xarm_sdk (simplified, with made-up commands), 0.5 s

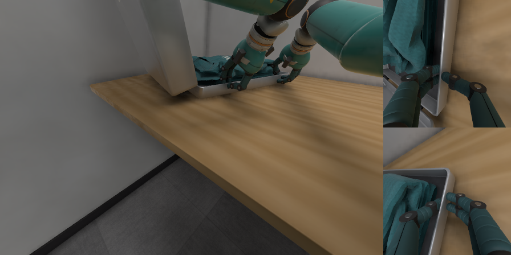R 804 -264 31, 65 -12 -75, -58 -72 -38, 3, tips 0 -15 144, 12 5 146, -12 5 146. L 651 -50 32, 47 25 -84, -67 -52 -53, 0, tips 0 -2 139, 12 -17 147, -12 -17 148. Base. Head 8 34. Camera 189 13 170, 82 12 -56, 14 -99 0
right.set_servo_cartesian([803.5, -263.6, 30.9, -152.9, -32.3, -53.8])
right.set_gripper_position(22)
right.move_thumb(0.0, -15.2, 144.4)
right.move_index(11.5, 5.4, 146.1)
right.move_middle(-11.5, 4.8, 145.9)
left.set_servo_cartesian([651.5, -49.7, 31.7, -147.9, -4.6, -54.8])
left.set_gripper_position(0)
left.move_thumb(0.0, -2.3, 138.8)
left.move_index(11.5, -16.8, 147.3)
left.move_middle(-11.5, -16.7, 147.8)
base.move(0.0, 0.0, 0.0)
head.move(8.1, 34.1)

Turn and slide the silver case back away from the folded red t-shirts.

right.set_servo_cartesian([804.2, -263.3, 31.0, -152.1, -32.3, -53.7])
right.set_gripper_position(0)
right.move_thumb(0.0, 12.6, 128.5)
right.move_index(11.5, -17.4, 133.3)
right.move_middle(-11.5, -16.3, 133.9)
left.set_servo_cartesian([651.9, -49.4, 31.8, -147.7, -4.5, -54.7])
left.set_gripper_position(1)
left.move_thumb(0.0, -19.3, 127.0)
left.move_index(11.5, 7.2, 136.3)
left.move_middle(-11.5, 9.3, 134.8)
base.move(4.4, -17.6, 1.6)
head.move(8.2, 34.1)
